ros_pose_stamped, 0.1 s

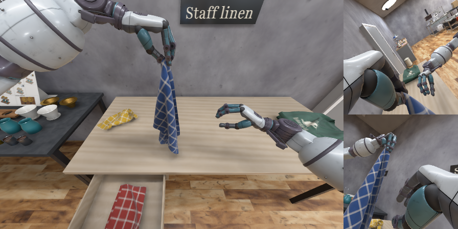R 609 -243 1075, 24 83 -50, 39 39 83, 32, tips 21 32 154, 30 84 155, 6 84 155. L 634 17 1339, 3 -42 -91, -6 90 -42, 0, tips 21 -49 153, 30 -61 154, 10 -60 154. Base. Head 0 40. Camera 199 0 1456, 76 0 -64, 0 -100 0
right_pose: {position: {x: 0.6093, y: -0.2426, z: 1.0746}, orientation: {x: 0.236, y: 0.835, z: 0.498, w: 0.002}}
right_gripper: {position: 0.0319}
right_thumb: {thumb_x: 0.0215, thumb_y: 0.0317, thumb_z: 0.1536}
right_index: {index_x: 0.0300, index_y: 0.0843, index_z: 0.1549}
right_middle: {middle_x: 0.0057, middle_y: 0.0838, middle_z: 0.1545}
left_pose: {position: {x: 0.6336, y: 0.0171, z: 1.3391}, orientation: {x: -0.032, y: 0.976, z: -0.216, w: 0.006}}
left_gripper: {position: 0.0000}
left_thumb: {thumb_x: 0.0208, thumb_y: -0.0488, thumb_z: 0.1534}
left_index: {index_x: 0.0302, index_y: -0.0611, index_z: 0.1545}
left_middle: {middle_x: 0.0103, middle_y: -0.0596, middle_z: 0.1538}
base: {forward: 0.0000, left: 0.0000, turn_left: 0.000}
head: {pan: 0.001, tilt: 0.701}

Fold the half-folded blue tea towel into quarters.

right_pose: {position: {x: 0.6111, y: -0.2404, z: 1.0719}, orientation: {x: 0.291, y: 0.812, z: 0.504, w: -0.040}}
right_gripper: {position: 0.0322}
right_thumb: {thumb_x: 0.0215, thumb_y: 0.0315, thumb_z: 0.1536}
right_index: {index_x: 0.0300, index_y: 0.0844, index_z: 0.1549}
left_pose: {position: {x: 0.6316, y: 0.0161, z: 1.3401}, orientation: {x: 0.022, y: 0.976, z: -0.216, w: -0.010}}
left_gripper: {position: 0.0004}
left_thumb: {thumb_x: 0.0267, thumb_y: -0.0886, thumb_z: 0.1338}
left_index: {index_x: 0.0276, index_y: -0.0348, index_z: 0.1412}
left_middle: {middle_x: 0.0072, middle_y: -0.0483, middle_z: 0.1477}
base: {forward: 0.0001, left: 0.0000, turn_left: 0.000}
head: {pan: 0.003, tilt: 0.700}
